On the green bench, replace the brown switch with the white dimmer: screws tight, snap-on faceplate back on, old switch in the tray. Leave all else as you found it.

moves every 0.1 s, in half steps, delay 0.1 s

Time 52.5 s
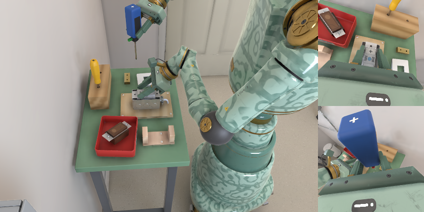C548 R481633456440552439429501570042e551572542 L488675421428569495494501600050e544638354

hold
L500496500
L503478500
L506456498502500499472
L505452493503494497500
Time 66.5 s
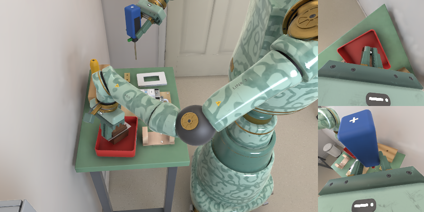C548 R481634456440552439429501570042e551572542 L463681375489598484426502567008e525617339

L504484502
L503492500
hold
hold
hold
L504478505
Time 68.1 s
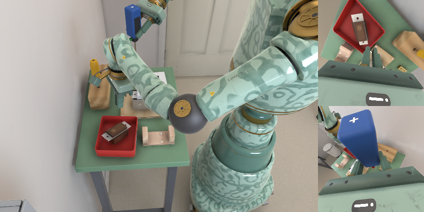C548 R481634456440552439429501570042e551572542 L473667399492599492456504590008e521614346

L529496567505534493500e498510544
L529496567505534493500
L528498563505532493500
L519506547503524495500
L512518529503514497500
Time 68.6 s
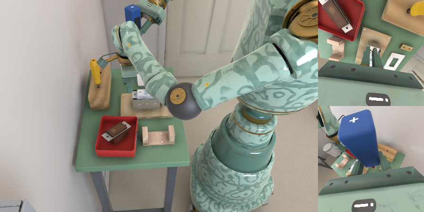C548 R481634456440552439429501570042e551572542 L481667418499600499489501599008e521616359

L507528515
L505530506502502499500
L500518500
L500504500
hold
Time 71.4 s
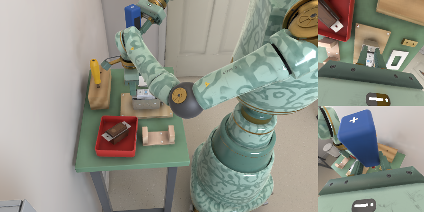C548 R481634456440552439429501570042e551572542 L482672420499600500494500600021e522619360

L513464481507512526500
L514460477508514530500
L514462480509516532540
L512464484509516532540
L512468487511514531540
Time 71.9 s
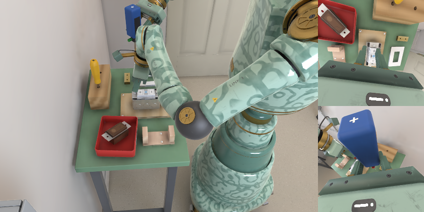C548 R481634456440552439429501570042e551572542 L486661415470595511510492599057e527620342

L511472491509514532533
L509474495509516532500
L509474495509516532500
L509474495509514532500
L510474496510514533500
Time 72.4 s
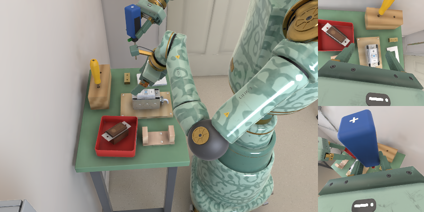C548 R481634456440552439429501570042e551572542 L488654413449582523525489596090e533622333

R502498487 L510474496510516533500
R502496466498498501500 L512474495509516532500
R503496442498494501500 L512474495509516532500
R501494425500492500500 L512472495510514533500
R503494415500490500500 L513472497510514533500
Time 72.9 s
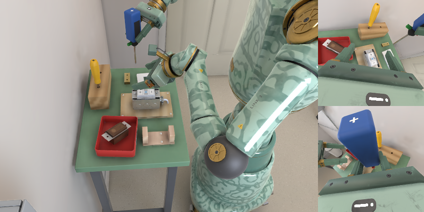C548 R481633445442551436426501568042e545573536 L491646412430558541544491589090e542622319

R505494411500490500500 L513472497509516532500
R505494414500492500500 L512472495509516532500
R503494418500492500500 L512472495511514531500
R503494431498492501500 L512476495510512526500
R504494449498494501500 L510482496506508522500
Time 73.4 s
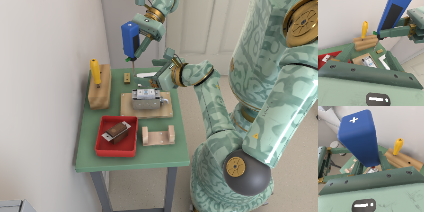C548 R481632422448551432421501561042e533573521 L494639411423533555558498582090e550619310

R503496470 L507488499505506514500
hold
hold
R501498502500498500500
L501498502
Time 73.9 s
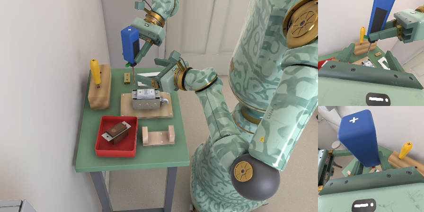C548 R482632418449551431420501560042e532573518 L495638411423527558560500580090e552619309

hold
hold
L488502516
L474508534
L468510539
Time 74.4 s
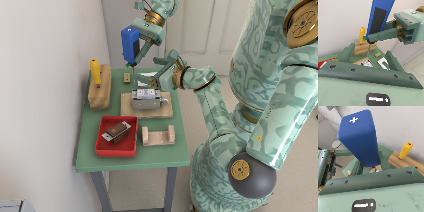C548 R482632418449551431420501560042e532573518 L492639415423527558560500580090e549621313

L469508538
R502496499 L472504532
L474500525
L475500520
L478500517
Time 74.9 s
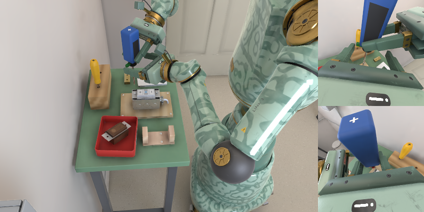C548 R482632418449551431420501560042e532573518 L485640422423527558560500580090e544624320

L488498511
hold
hold
L502500499500500500467
hold
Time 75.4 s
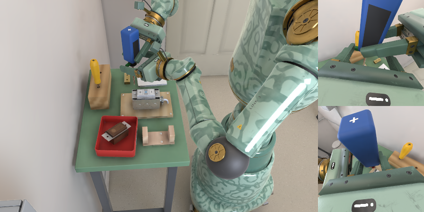C548 R482632418449551431420501560042e532573518 L482640424423527558560500580090e542624322

hold
hold
hold
hold
L514498495500500500526
L527498485
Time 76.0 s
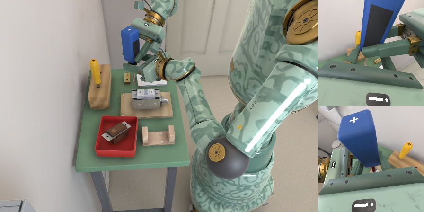C548 R482632418449552431420501560042e532572518 L482640424423528557560500580063e542624322

L539500472
L548504464500500500512
L550516457497502497500
R501500502 L549530452495504494500
R501512504 L543546449492504491500
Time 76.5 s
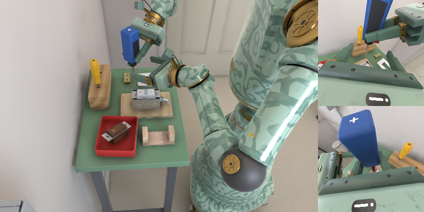C548 R482632418449551431420501560042e532573518 L492642416423529558560500580096e549622314

R501524504 L536560450489506488500
R501530507 L532562454488506486500
R501530507 L529558457489506488500
R502528506 L522546465492504491500
R501522504 L516530476495502494500
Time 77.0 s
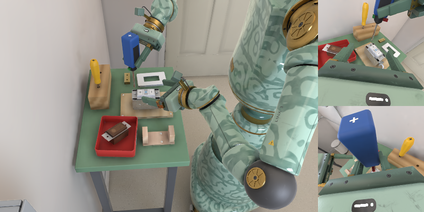C548 R482639419449551431420501560042e532579519 L502656403430542558564500577096e558615303

R501514504 L509516486
hold
hold
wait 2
R502500499
R500504497
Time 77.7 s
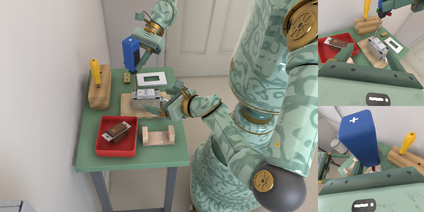C548 R482642420449551431420501560042e533582519 L504661399432545558565500576096e559614301

R500508497
R502508499
R501510502
R501512502
R503512500
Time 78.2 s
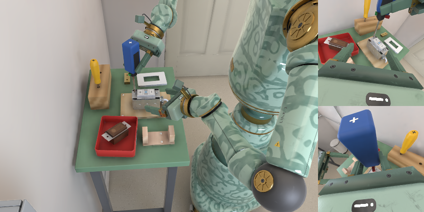C548 R481645420449551431420501560042e533584518 L504661399432545558565500576096e559614301

R502514499500500500500
R502516499
hold
hold
L500500500
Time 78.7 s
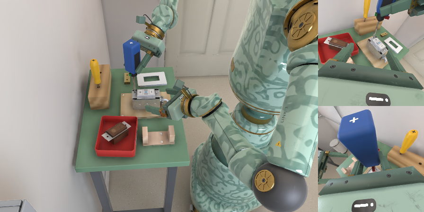C548 R482645420449550431420500559042e533585519 L505661399432545558565501576096e559614301

hold
hold
hold
hold
R499516498
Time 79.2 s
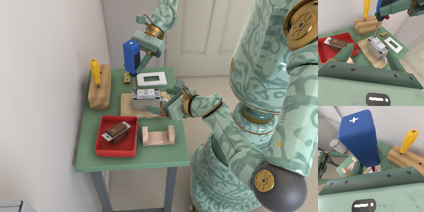C548 R482645420449551431420500559042e533585519 L505661399432545558565500576096e559614301

hold
hold
hold
hold
hold
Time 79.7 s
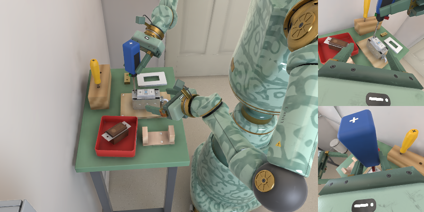C548 R482645420449551431420500559042e533585519 L505661399432545558565500576096e559614301

hold
R502514499
hold
R499514498
R499514498
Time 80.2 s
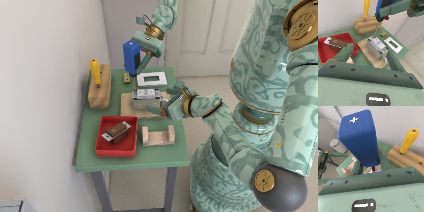C548 R482646420449550431420500559042e533586519 L505661399432545558565500576096e559614301

hold
R502514499
hold
hold
R499514498
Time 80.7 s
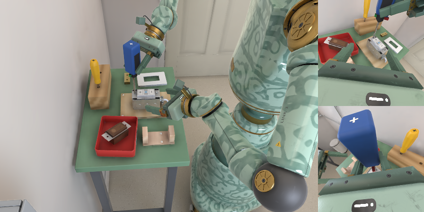C548 R482646420449550430419500559042e533586519 L505661399432545558565501576096e559614301

hold
hold
hold
hold
hold
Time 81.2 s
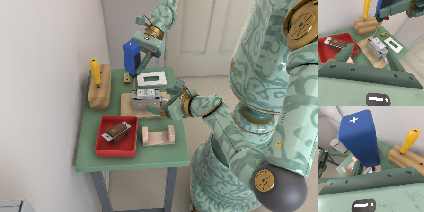C548 R482646420450551430418500558042e533585519 L505661399432545558565501576096e559614301

R499508498500498497500
R499500498500494497500
R500494497500494500500
R500486497
R502476499
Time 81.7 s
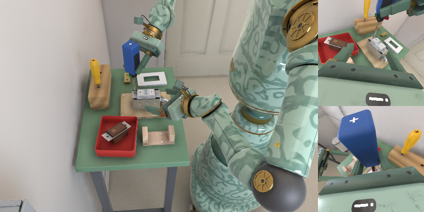C548 R482646420453552428416500555042e533583518 L504661399432545558565500576096e559614301

R503474500
R500474500500504500500
R503476500499506498500
R520482501500506500500
R542488503500508500500e511512519
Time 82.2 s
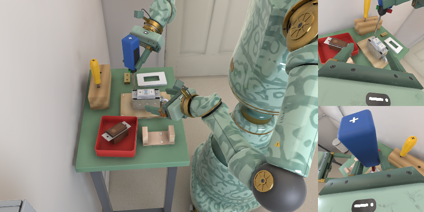C548 R482640419452551429418501557042e532579519 L504661399432545558565500576096e559614301

R563494506e518522527
R575500507e520524525
R569504506e520524525
R556510504e516526518
R534514502e511522509
